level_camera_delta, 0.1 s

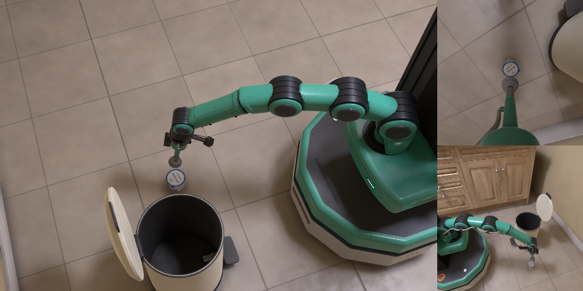R -138 1637 834, -16 99 2, -8 0 -100, 40. Camera 1823, 0 88 48, 100 0 0

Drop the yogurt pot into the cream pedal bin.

R500507500
